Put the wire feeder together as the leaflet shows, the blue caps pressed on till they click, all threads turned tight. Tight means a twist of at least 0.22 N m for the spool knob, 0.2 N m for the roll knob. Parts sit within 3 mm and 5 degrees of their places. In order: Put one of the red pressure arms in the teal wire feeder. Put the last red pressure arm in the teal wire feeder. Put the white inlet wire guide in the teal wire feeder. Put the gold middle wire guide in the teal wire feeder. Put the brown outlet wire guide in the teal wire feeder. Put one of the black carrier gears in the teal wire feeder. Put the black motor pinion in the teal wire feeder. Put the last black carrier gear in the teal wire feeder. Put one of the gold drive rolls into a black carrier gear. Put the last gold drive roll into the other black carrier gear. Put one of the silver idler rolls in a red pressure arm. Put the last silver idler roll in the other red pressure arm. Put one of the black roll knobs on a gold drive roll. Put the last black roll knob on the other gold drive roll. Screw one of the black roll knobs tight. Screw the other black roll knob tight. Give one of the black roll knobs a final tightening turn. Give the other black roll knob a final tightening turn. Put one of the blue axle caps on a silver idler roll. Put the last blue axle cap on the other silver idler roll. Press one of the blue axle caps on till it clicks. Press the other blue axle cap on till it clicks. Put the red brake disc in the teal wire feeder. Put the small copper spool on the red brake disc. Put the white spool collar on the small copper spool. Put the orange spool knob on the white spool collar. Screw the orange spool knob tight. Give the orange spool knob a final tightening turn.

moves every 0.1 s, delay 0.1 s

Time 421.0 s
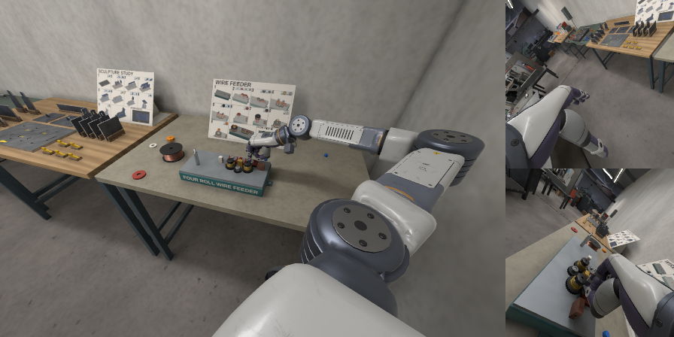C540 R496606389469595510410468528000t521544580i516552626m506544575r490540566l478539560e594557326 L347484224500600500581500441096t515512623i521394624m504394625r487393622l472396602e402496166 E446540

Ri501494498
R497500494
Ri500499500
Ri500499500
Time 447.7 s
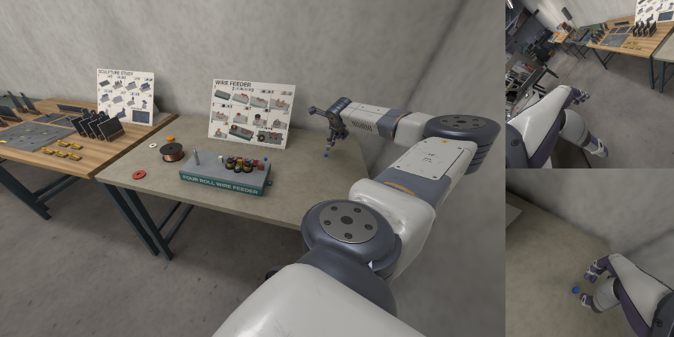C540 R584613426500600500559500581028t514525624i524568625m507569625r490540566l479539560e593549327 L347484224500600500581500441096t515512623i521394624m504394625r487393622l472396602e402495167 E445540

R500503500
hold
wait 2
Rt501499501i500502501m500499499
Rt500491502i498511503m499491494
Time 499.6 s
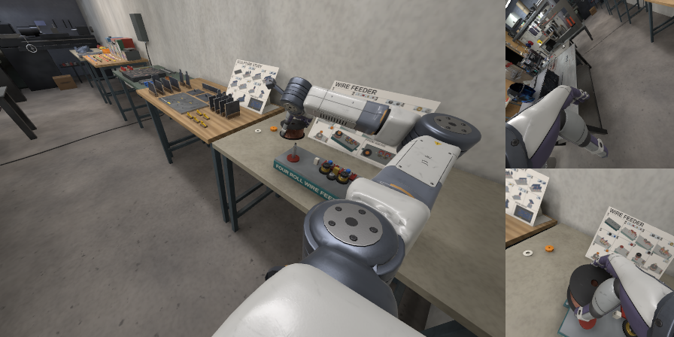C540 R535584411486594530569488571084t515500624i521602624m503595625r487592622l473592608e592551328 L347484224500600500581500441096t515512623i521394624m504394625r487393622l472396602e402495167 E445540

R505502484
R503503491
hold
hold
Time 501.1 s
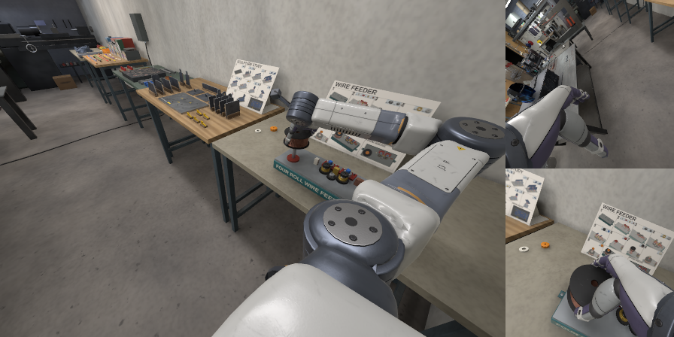C540 R536588405485593534570485570084t515500624i520602624m503595625r487592622l473592608e595550323 L347484224500600500581500441096t515512623i521394624m504394625r487393622l472396602e402495167 E445540

R500502498
R500502498
R500502498
hold
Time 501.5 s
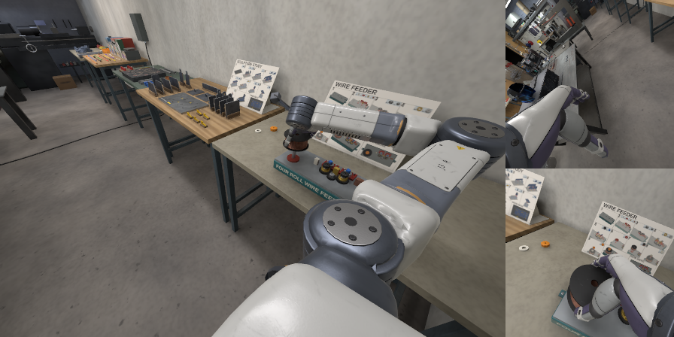C540 R536591405485593535570485570084t515500624i520602624m503595625r487592622l473592608e595550323 L347484224500600500581500441096t515512623i521394624m504394625r487393622l472396602e402495167 E445540

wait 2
R500496499500500500500t502564489r501493501
R500498499
R500500499500500501500
R500501498
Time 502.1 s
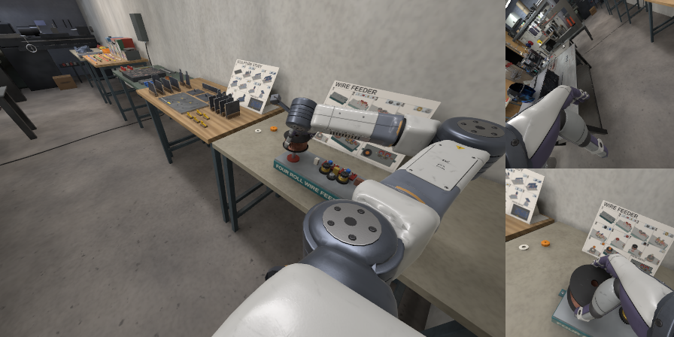C540 R536592405485593535570485570084t514499624i520602624m503595625r487592622l473592608e595550323 L347484224500600500581500441096t515512623i521394624m504394625r487393622l472396602e402495167 E445540

R500502498
R500502498
R500503498
R500503498
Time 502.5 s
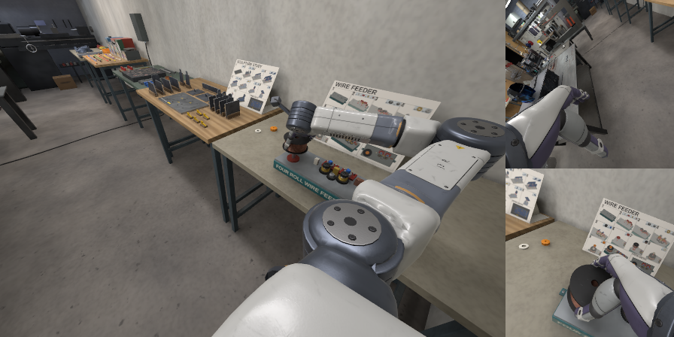C540 R536594405484592535570486570084t514499624i520602624m503595625r487592622l473592608e595550323 L347484224500600500581500441096t515512623i521394624m504394625r487393622l472396602e402495167 E445540

R500502498
R500502498e499504501
R500502498
R499503498
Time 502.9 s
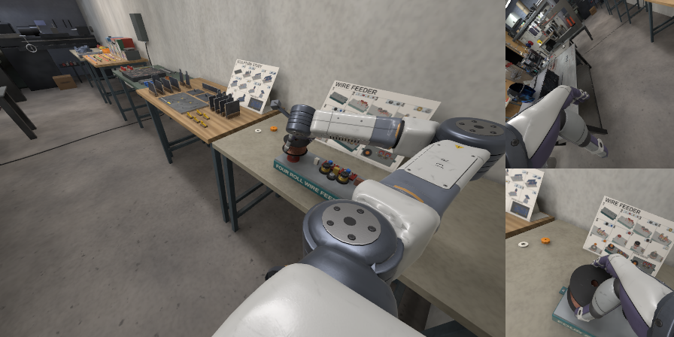C540 R536596405484592535570486570084t514499624i520602624m503595625r487592622l473592608e596550323 L347484224500600500581500441096t515512623i521394624m504394625r487393622l472396602e402495167 E445540

R499502498
R500503498
R500502498
R500502498
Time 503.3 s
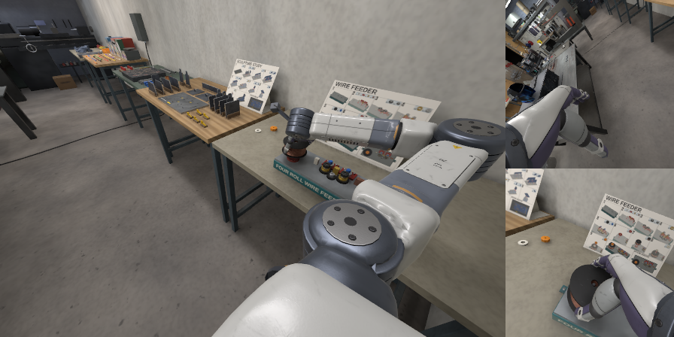C540 R536599405484592535570486570084t514500624i520602624m503595625r487592622l473592608e595550323 L347484224500600500581500441096t515512623i521394624m504394625r487393622l472396602e402495167 E445540

R499502498
R500503498
R500503498
R500503498
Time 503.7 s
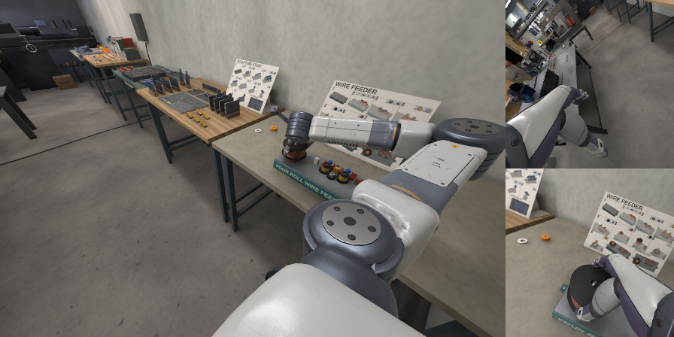C540 R536601405484592535570486570084t514500624i520602624m503595625r487592622l473592608e595550324 L347484224500600500581500441096t515512623i521394624m504394625r487393622l472396602e402495167 E445540

R499502499
R499502498
R500502498
R500503498
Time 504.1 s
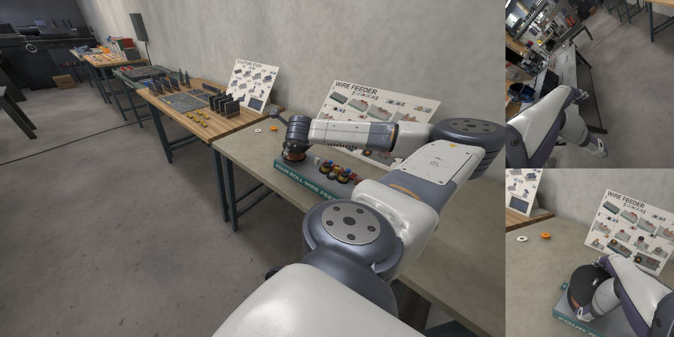C540 R536603405484592535570486570084t513500624i520602624m503595625r487592622l473592608e595550324 L347484224500600500581500441096t515512623i521394624m504394625r487393622l472396602e402495167 E445540

R500503498
hold
hold
hold
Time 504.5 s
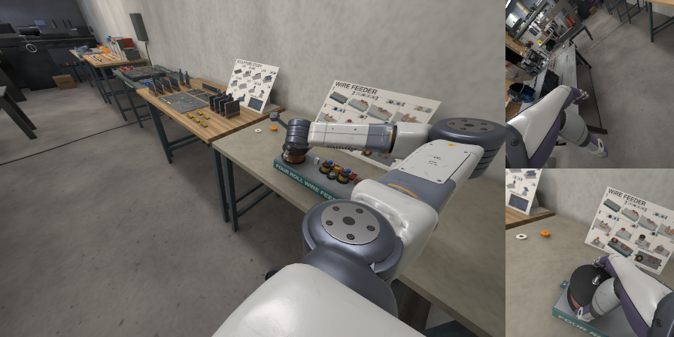C540 R536606405484592535570486570084t514500624i520602624m503595625r487592622l473592608e595550324 L347484224500600500581500441096t515512623i521394624m504394625r487393622l472396602e402495167 E445540

R499499499501500500500t500533500i498479503m502484500r501497500
Rt499500500i500500501m500499500r500500501
Rt500498500i500502500m500502500r500502500l500502499
Rt500497500i500502500m500503500r500504500l500504499
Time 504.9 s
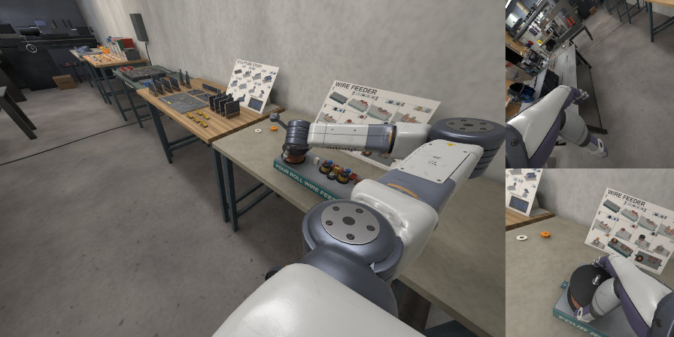C540 R536606405484592536570485570090t513496624i521606624m502597625r487594622l473592608e595550325 L347484224500600500581500441096t515512623i521394624m504394625r487393622l472396602e402495167 E445540

Rt501491499i500505497m501509500r500510500l500512494
Rt502486495i500511493m501516496r501518496l500515491
Rt502486494i500510492m502515495r501515496
Rt501494497i500502499m501506498r501508497l499509495
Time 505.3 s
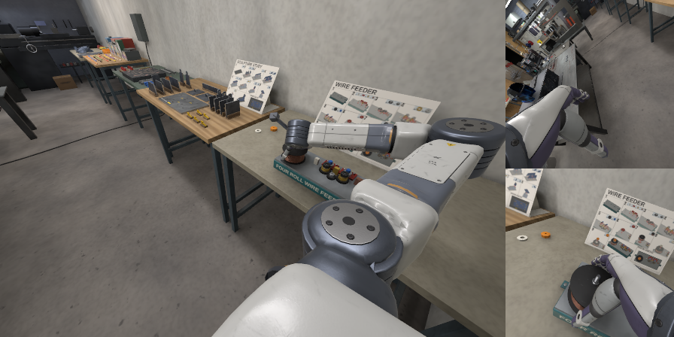C540 R536605405484592536570485570096t515482620i521616618m503613622r487610619l473605602e595550325 L347484224500600500581500441096t515512623i521394624m504394625r487393622l472396602e403495167 E446540

Rt500499500i500496503m500499500r500502499
Rt500502501
Rt500502501i500496502
hold
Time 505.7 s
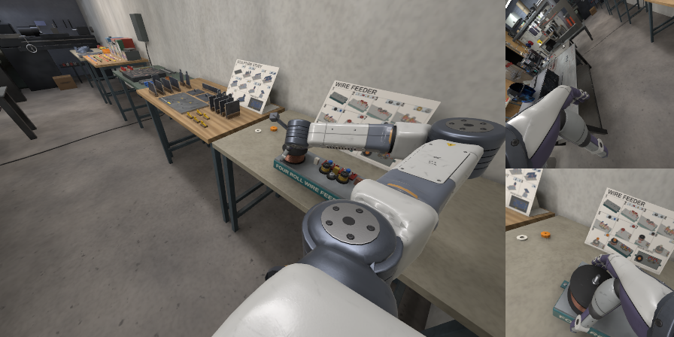C540 R536605405484592536570485570096t515482620i521612621m504612622r488612619l472610598e595550325 L347484224500600500581500441096t515512623i521394624m504394625r487393622l472396602e403495167 E445540

R500493500
R501482500
R499476508499499499500
R496479521499498497500
R491488540498495495500
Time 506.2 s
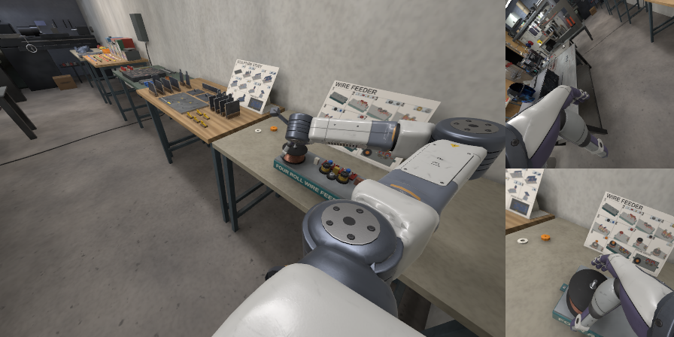C540 R536600406484592535570485570096t515482620i521611621m504612622r487612618l472610598e595550325 L347484224500600500581500441096t515512623i521394624m504394625r487393622l472396602e403495167 E446540

R488496557497492492500
R486502568497490489500
R485506571498489487500
R485510571499488486500
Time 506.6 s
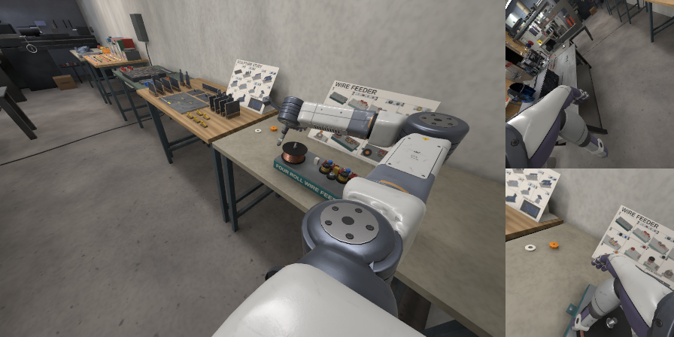C540 R533597425490595530561482577096t515482620i521611621m504612622r487612618l472610598e586552337 L347484224500600500581500441096t515512623i521394624m504394625r487393622l472396602e403495167 E445540

R485513570500488486500
R486517568500488487500
R486521565501489488500
R489523555501492490500e446513526
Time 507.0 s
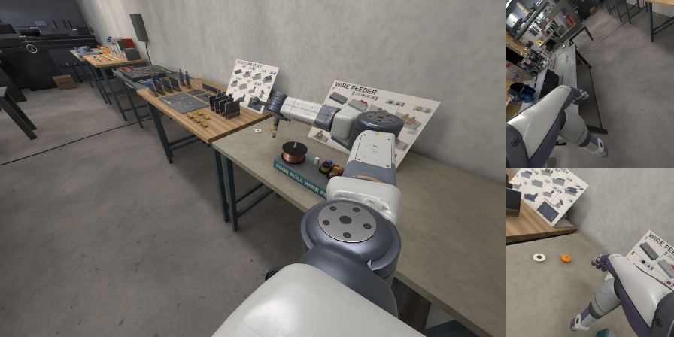C540 R528602452503596527544475586096t515482620i521611621m504612622r487612618l472610598e567558352 L347484224500600500581500441096t515512623i521394624m504394625r487393622l472396602e403495167 E445540

R492522540502495493500
R495516525502497496500
R498514513502498498500
R499510506
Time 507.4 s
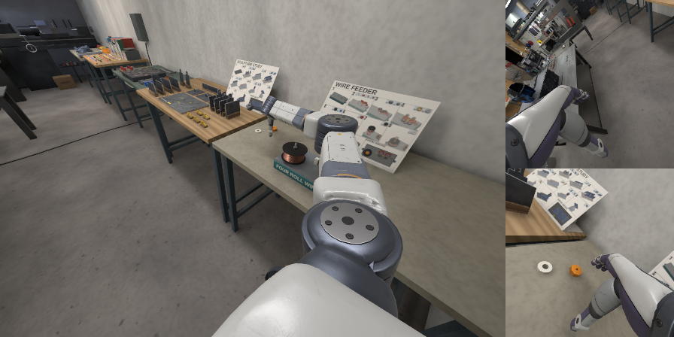C540 R525611469510596528533471590096t515482620i521611621m504612622r487612618l472610598e550563359 L347484224500600500581500441096t515512623i521394624m504394625r487393622l472396602e403495167 E446540

R500507503
R500504502
hold
hold
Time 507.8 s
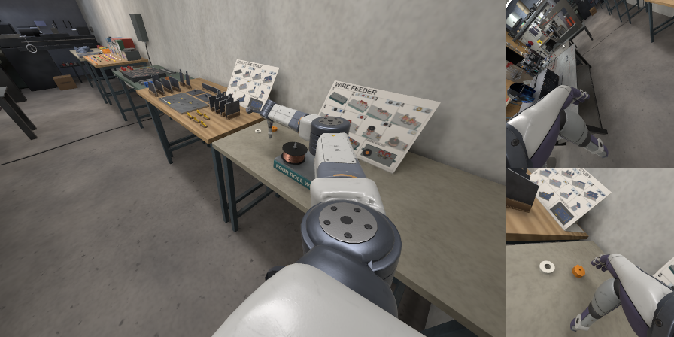C540 R524614471510595529532469589096t515482620i521611621m504612622r487612618l472610598e547564360 L347484224500600500581500441096t515512623i521394624m504394625r487393622l472396602e402495167 E445540

hold
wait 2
R500501501
hold
R500501501
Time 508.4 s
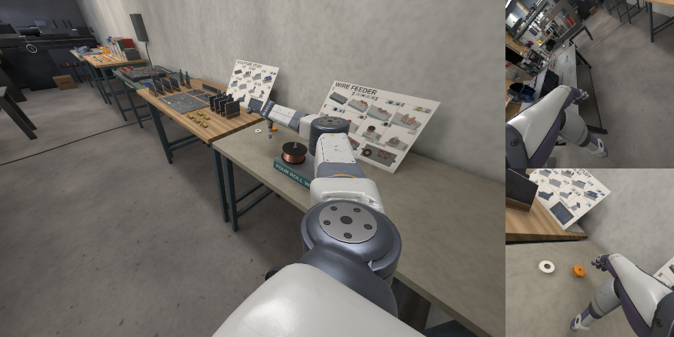C540 R524614471510595529532469589096t515482620i521611621m504612622r487612618l472610598e547564360 L347484224500600500581500441096t515512623i521394624m504394625r487393622l472396602e402495167 E445540

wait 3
Rt505503501i501502499
Rt534525503i502509496m501507499r500502499
Rt558556492i504522487m501518495r498512495l498502498
Rt553584471i504524483m501527491r497521489l494503497
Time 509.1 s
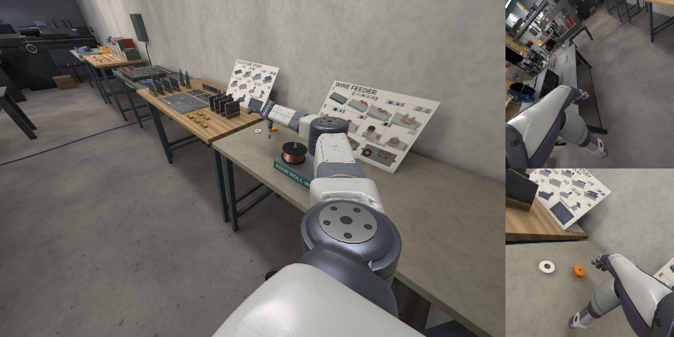C540 R524614472510595529532469589096t537495623i522618618m504616622r487614618l472610598e547564360 L347484224500600500581500441096t515512623i521394624m504394625r487393622l472396602e402495167 E445540

Rt514592455i504521482m500531483r496522487l490510490
Rt485567463m500521486r497515489l491508492
Ri501505493m500511490r498510491l495506494
Rt489509497i501502498m500502498
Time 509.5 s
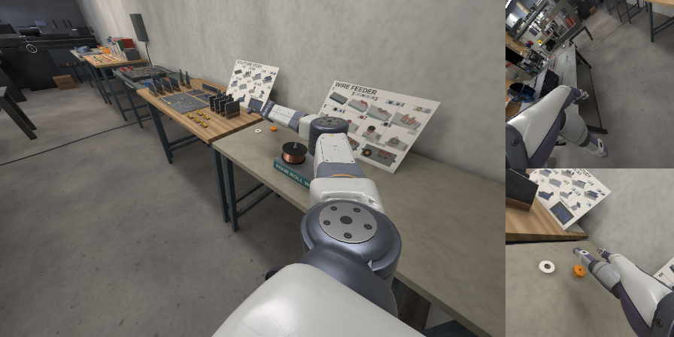C540 R524614472510595529532469589041t572590582i526642599m504649606r483637605l463618590e547564360 L347484224500600500581500441096t515512623i521394624m504394625r487393622l472396602e402495167 E445540

Rt496497506i501492508m500475517r500493506l499499501
Rt491490513i502486513m500419518r503446521l502480513
Rt482484515i502479516m501394478r506403495l511436510
Rt475483511i502483511m501423441r507411453l516421476
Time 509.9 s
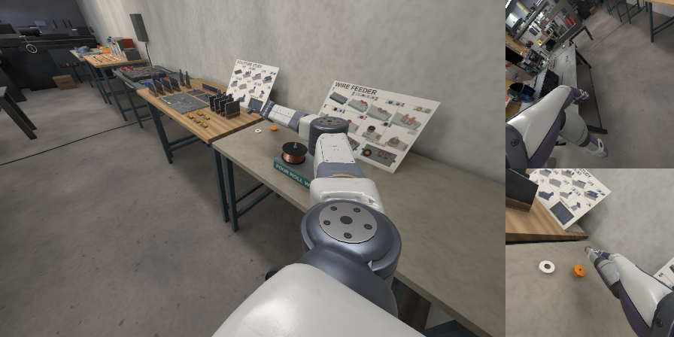C540 R524614472510595529532469589015t558595584i527633608m504617624r484624613l461615593e547564360 L347484224500600500581500441096t515512623i521394624m504394625r487393622l472396602e402495167 E445540

Rt482489504i501487507r502453443l512445453
Rt490494502r501491466l507482459
Rt498498500i500498500m500500494l503499485
Rt500498501r500501494l501501495
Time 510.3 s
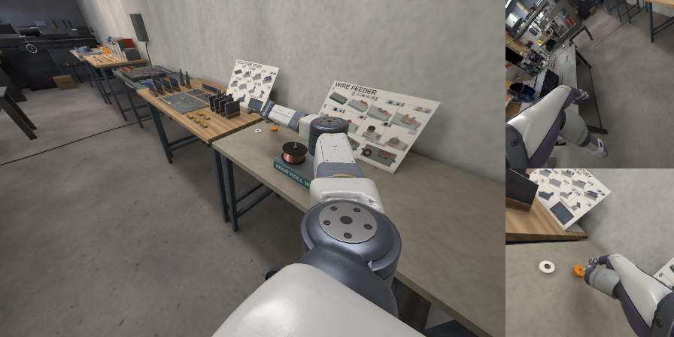C540 R524614472510595529532469589000t533579595i529610623m505540565r490536564l477537558e547564360 L347484224500600500581500441096t515512623i521394624m504394625r487393622l472396602e402495167 E445540

R500505502t500499499i500502499
R501514504t500499499r500501497l500500498
R501522507500500499500l500500499
R502526508
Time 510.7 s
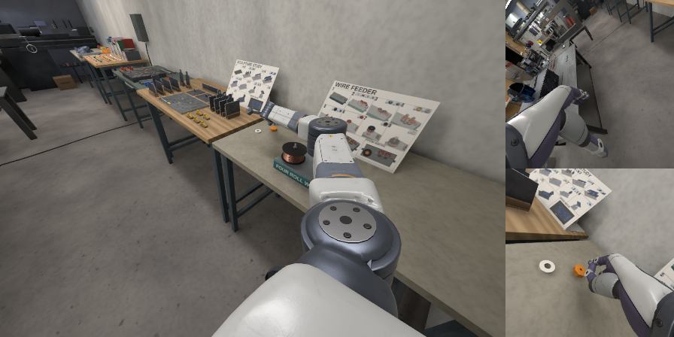C540 R525616472510595529532469589000t533578594i528607624m505540564r490537559l478538555e545565361 L347484224500600500581500441096t515512623i521394624m504394625r487393622l472396602e402495167 E445540

R502523506
R501516503
R500508501
R500503500
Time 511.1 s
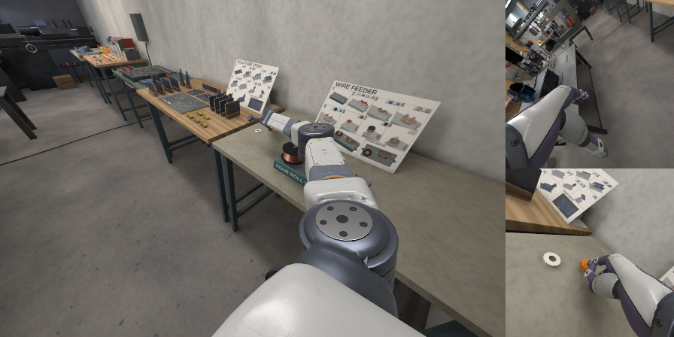C540 R525625475511595529532469589000t533578594i528607624m505540564r490537559l478538554e539570361 L347484224500600500581500441096t515512623i521394624m504394625r487393622l472396602e403495167 E446540

Ri501502498
Ri501502498
Ri501503498
Ri500504497
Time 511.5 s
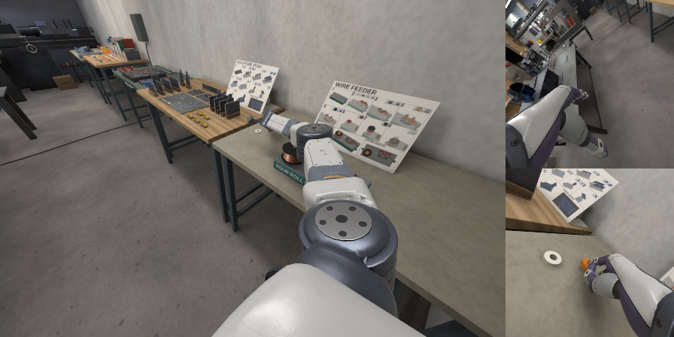C540 R525625475511595529532469589000t533578594i529607624m505540564r490537559l478538554e539570361 L347484224500600500581500441096t515512623i521394624m504394625r487393622l472396602e403495167 E445540

Ri500504496
R500501500
Ri501503497
R500501500i500501500
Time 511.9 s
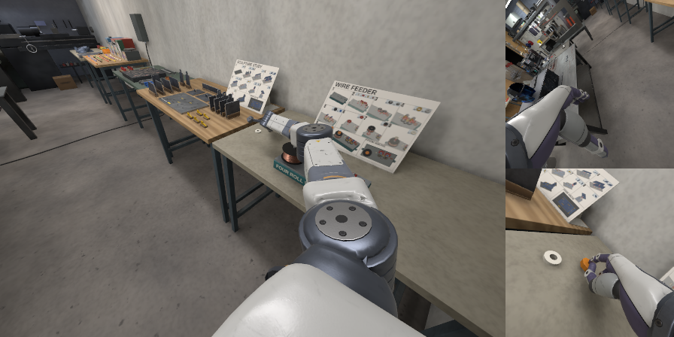C540 R525626475511595529532469589000t533578594i529610621m505540564r490537559l478538554e539570361 L347484224500600500581500441096t515512623i521394624m504394625r487393622l472396602e402495167 E445540

R500501499i500499501
R499502497
R499502496
R499501495
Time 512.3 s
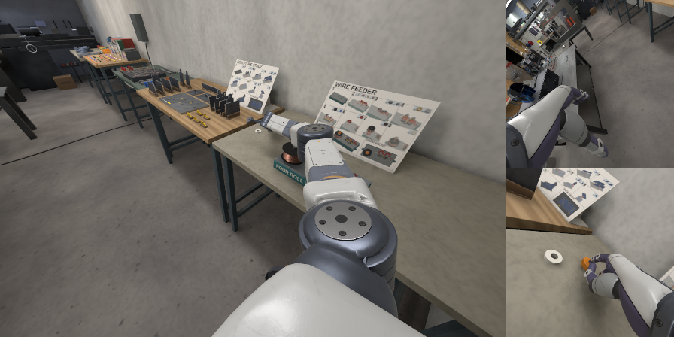C540 R525626474511595529532469589000t533578594i529610621m505540564r490537559l478538554e540570361 L347484224500600500581500441096t515512623i521394624m504394625r487393622l472396602e402495167 E445540

R499501495
R499501496
hold
hold
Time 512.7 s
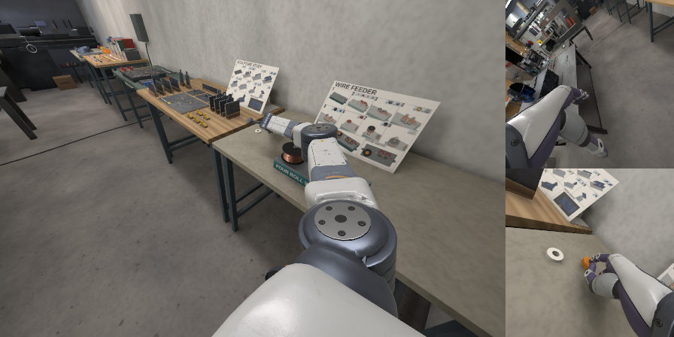C540 R525627472511595529532469589000t533578594i529611621m505540564r490537559l478538554e542570361 L347484224500600500581500441096t515512623i521394624m504394625r487393622l472396602e402495167 E445540

R500501500
Ri500498501
hold
R499500497
R497501492i500497501
R495501486
R494501481
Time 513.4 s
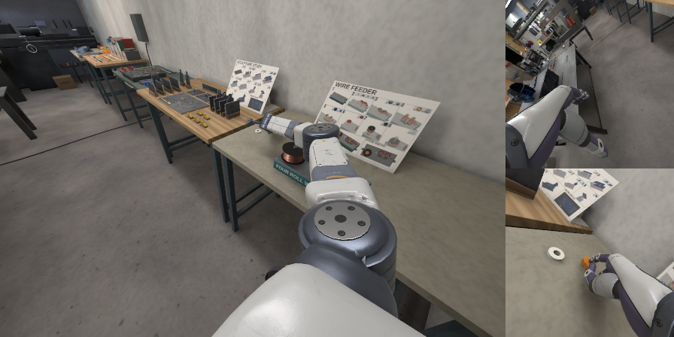C540 R524626471511595529532469589000t533578594i529611621m505540564r490537559l478538554e544569360 L347484224500600500581500441096t515512623i521394624m504394625r487393622l472396602e403495167 E445540

R493501477499500501500
R492501476
R492501476i500497502
R492502476
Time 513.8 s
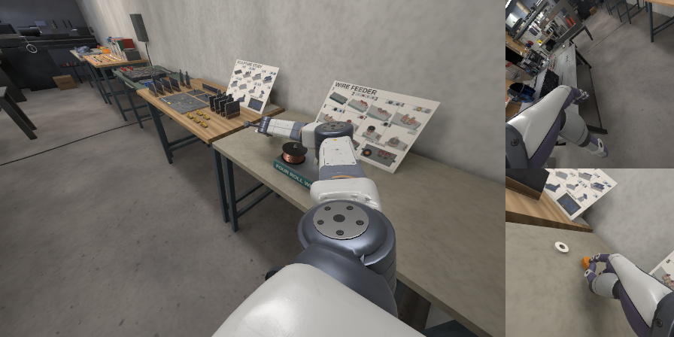C540 R521627463510595529533469589000t533578594i529611621m505540564r490537559l478538554e552567358 L347484224500600500581500441096t515512623i521394624m504394625r487393622l472396602e402495167 E445540

R492502477i499496502
R492501476
R492501476
R492502476
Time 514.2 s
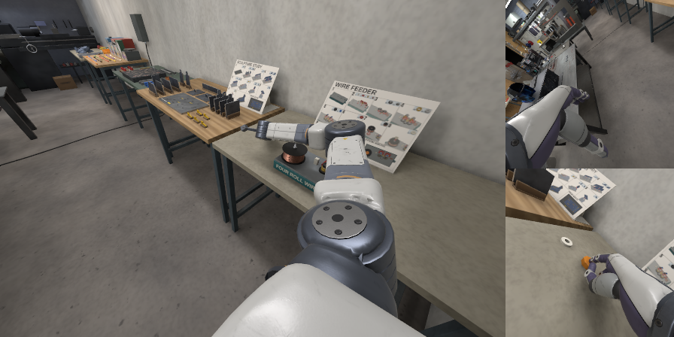C540 R518626454510595530533469589000t533578594i529611621m505540564r490537559l478538554e558565356 L347484224500600500581500441096t515512623i521394624m504394625r487393622l472396602e402495167 E445540

R492502477i500496501
R492502478
R493502481
R494502485
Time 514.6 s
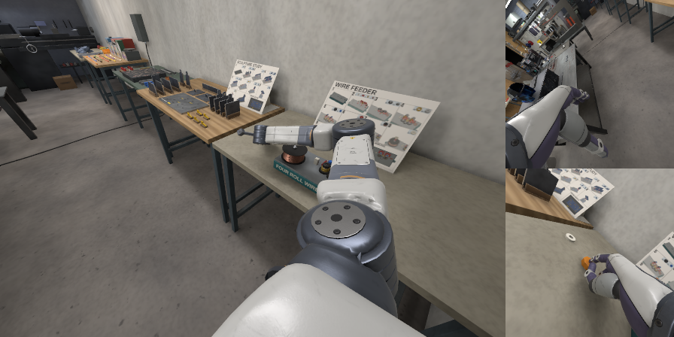C540 R515626444510595530533469589000t533578594i529611621m505540564r490537559l478538554e562563354 L347484224500600500581500441096t515512623i521394624m504394625r487393622l472396602e402495167 E445540

R496502489i500496501
R498502493
R499502496
hold
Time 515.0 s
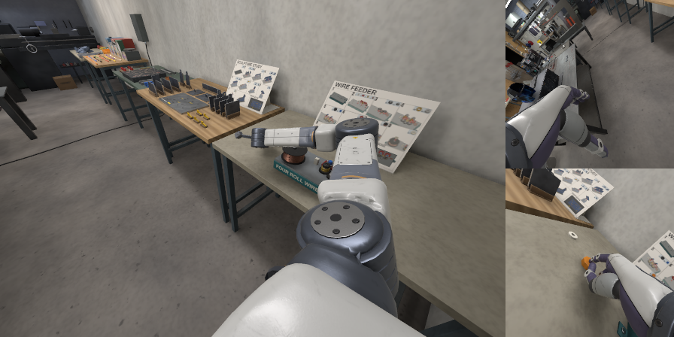C540 R513627440510595530533469589000t533578594i529611621m505540564r490537559l478538554e563563354 L347484224500600500581500441096t515512623i521394624m504394625r487393622l472396602e402495167 E445540

Ri499496501
hold
Ri499496501
Ri500495502
hold
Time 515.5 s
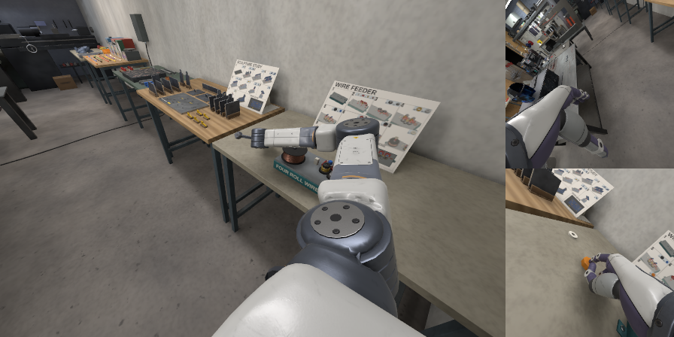C540 R513626439510595530533469589000t533578594i529609621m505540564r490537559l478538554e563563354 L347484224500600500581500441096t515512623i521394624m504394625r487393622l472396602e402495167 E445540

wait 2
Ri499496501
Ri499497501
hold
Ri500496502
hold
Ri500497502
R500496501
R500485501499499500500
R499470505499497500500i500498501
